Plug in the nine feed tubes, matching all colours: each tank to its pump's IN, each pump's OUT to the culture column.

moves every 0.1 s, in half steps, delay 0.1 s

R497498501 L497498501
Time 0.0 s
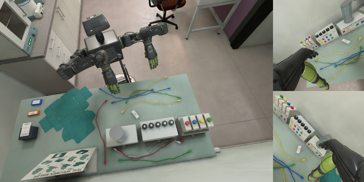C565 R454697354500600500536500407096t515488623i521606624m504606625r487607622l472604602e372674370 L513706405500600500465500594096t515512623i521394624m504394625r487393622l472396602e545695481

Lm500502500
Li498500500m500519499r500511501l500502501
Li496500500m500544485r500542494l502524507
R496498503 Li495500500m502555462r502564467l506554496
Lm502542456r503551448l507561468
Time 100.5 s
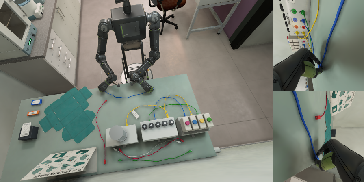C565 R392792394438572531456500410003t515534624i516559624m506545564r490542557l479541552e394759468 L520792387567572519473500596000t515463624i515440626m507456573r490460564l479461558e531751460

R499498504 Lm500500497
Lm500500497r500500497l500500498
Lm500500497r500500497l500500498
hold
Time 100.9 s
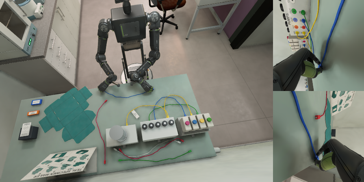C565 R392792394438572531456500410003t515534624i516559624m506544565r490542557l478541552e394759468 L520792387567572519473500596000t515463624i516440626m507456569r490460561l479460554e531751460

Lm500500497r500499497l500499498
R504484493500498500500t501508498i501492498 L502488499t502479492i504523491m500500497r500499498
R506460479500496500500t501510497i501491497m500500499l500501499 L503464490502502501500t503474489i505527488m500500497l500499499
R508436463500494500500r500501499 L503436482500504500500t502477490i504524489r500499499l500499499
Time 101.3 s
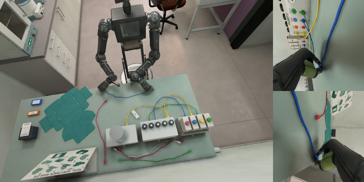C565 R392792394438572531456500410003t515534624i516559624m506544565r490542557l478541552e394759467 L520792387567572519473500596000t515463624i516440626m507456566r490460558l479460552e531751460

R511422453500494500500i501491497m500501498 L503420476500506500500t502484494i503516494m500499498
R516416444500492500500r500501499l500500499 L502416471500508500500t502488496i502513496r500499499l500499499
R519418439499488502500 L498416468500508500500i500513495r499499499
R525420434499484502500 L493420467500510500500r499498499
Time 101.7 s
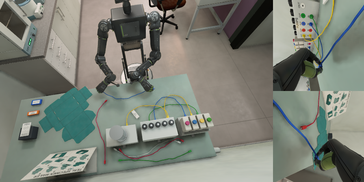C565 R394776382436572527461500408002t515535623i516558624m507545563r490543557l478542551e396754457 L520776382568572516477500597000t514463624i517441626m507455563r490459557l478459551e533746455

R529424433500482500500 L491422466500514500500
R535426435500478500500 L490424470500518500500
R540430438500472500500e515458452 L490424475500522500500e513464475
R543438450498468499500 L495428482500526500500
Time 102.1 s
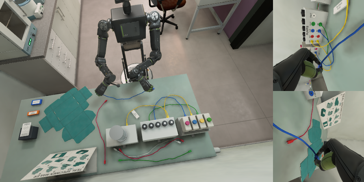C565 R400759367433572518474500403002t514535623i516558624m507545563r490543556l478542551e401746444 L518759374569572509488500599000t514463624i516441626m507455563r490457556l478458550e533739449

R543452466498466499500t502511497i502489497 L498438493499528502500
R544468483500462500500t502509497i502491497r500500499 L499450504499528502500
R540478499500462500500 L505458512500528500500
R536490512498462499500i501491497 L507468521500530500500
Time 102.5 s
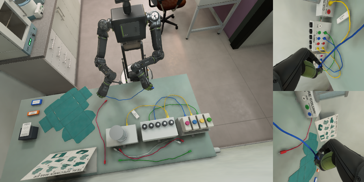C565 R409749357430572500500500400002t515535623i516558625m507545563r490543556l478542551e401741440 L517746370569572494509500600001t514463624i516441626m507455563r490457556l478458550e539735447

R535500522498462499500t501510497 L509476527500530500500
R534504526500464500500 L510478530502528501500
R534504528500464500500 L512480532502528501500t504487496i502513496
R532504528501466498500 L510480530500528500500
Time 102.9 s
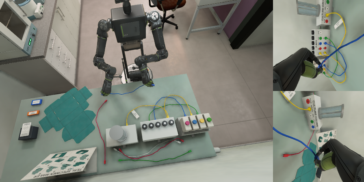C565 R416748360432571482525500403002t515535623i516558625m507545563r490543556l478542551e396744445 L518740374567572480529500596001t514463624i516441626m507455563r490457556l478458550e548737450

R527504524501468498500 L510484525500524500500
R520502518500478500500 L507488519502518501500
R510500509500490500500
hold
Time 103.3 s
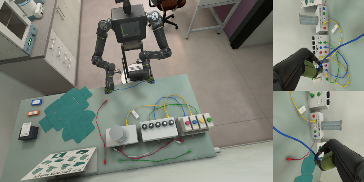C565 R423750364439572465550500413002t514535623i516558625m507545563r490543556l478542551e391746450 L520736380561572467548500588001t516463625i516440626m507455563r490457556l478458550e556738454

Lt501487496
L501496502
hold
hold
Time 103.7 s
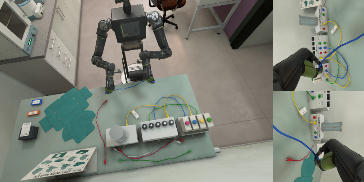C565 R423750364440572465551500414002t514535623i516558625m507545563r490543556l478542551e390746450 L520736380561572467549499587001t516463625i516440626m507455563r490457556l478458550e557738454

L501496504
hold
hold
hold
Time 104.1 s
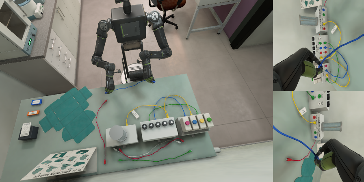C565 R423750364440572465551500414002t514535623i516558625m507545563r490543556l478542551e390746450 L520736380561572467548499587001t516463625i516440626m507455563r490457556l478458550e557738454

B502500500
B510499500
B520498500
B530497500
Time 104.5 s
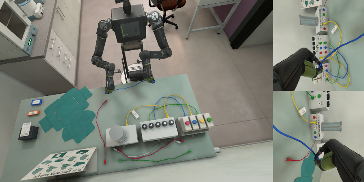C565 R423749364440572464551499414002t514535623i516558625m507545563r490543556l478542551e390746448 L520735379561572466548500587001t516463625i516440626m507455563r490457556l478458550e557738452

B539496500
B545495500
B549494500
B550494500
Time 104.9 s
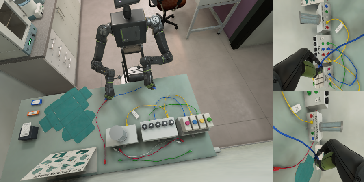C565 R424750347440572464551500414002t514535623i516558625m507545563r490543556l478542551e391746432 L521736362561572467548499587001t516463625i516440626m507455563r490457556l478458550e557738436

B548495500
B544496500
Lt500487495 B539496500
B531497500
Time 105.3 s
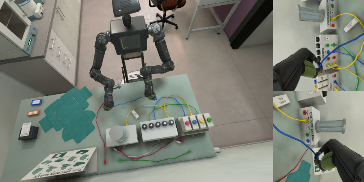C565 R424750325440572465551500414002t514535623i516558625m507545563r490543556l478542551e391746411 L521736340561572467548499587001t516463625i516440626m507455563r490457556l478458550e558738415

B522498500
B512499500
hold
hold
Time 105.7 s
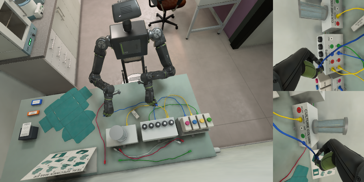C565 R425750314440572465551500414002t514535623i516558625m507545563r490543556l478542551e391746401 L522736330561572467548499587000t514463624i516440626m507455563r490457556l478458550e558738404

hold
hold
hold
Rt503510498i502490497
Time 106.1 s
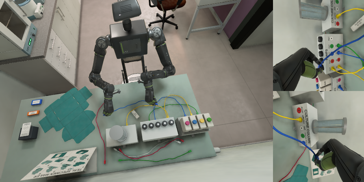C565 R424749315440572464551499414002t514535623i516558625m507545563r490543556l478542551e392746401 L522736331561572467548500588000t514463624i516440626m507455563r490457556l478458550e558738404

hold
hold
hold
hold
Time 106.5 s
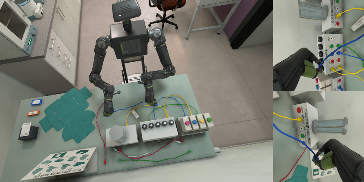C565 R425750314440572465551500414002t515535624i517558625m507545563r490543556l478542551e392746400 L522736330561572467548499587000t514463624i516440626m507455563r490457556l478458550e558738404

Lt502488496
R502504501500496500500 L502504501500502500500
R502516501500488500500 L500516500500510500500
R499526502500480500500 L500528500500518500500
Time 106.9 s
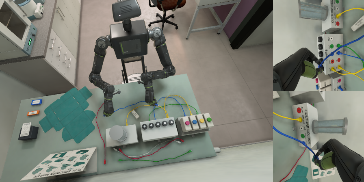C565 R425750315441572464552500414002t515535624i517558625m507545563r490543556l478542551e391746401 L522736330561572466549499587000t514463624i516440626m507455563r490457556l478458550e558738404

R499530502500470500500 L502534499500524500500
R499534502500464500500 L503534497500528500500
R499534502500462500500t502512495i502488495 L505536497499530502500
R498534499500462500500t502515494i502485494 L505536497499530502500
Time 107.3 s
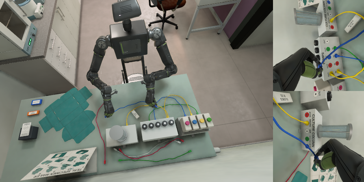C565 R425756314447572454566500425002t515535624i517558625m507545563r490543556l478542551e384746407 L521743329556572458561499579000t514463624i516440626m507455563r490457556l478458550e564741410

R499534498500462500500t502518493i502482493 L504536495500530500500t502488496
R499536498500460500500t503520492i503481492 L504536493500530500500
R499536496501460498500t503523491i504478490 L504534493500532500500
R499534496501462498500t504524490i503477489 L504534493502532501500
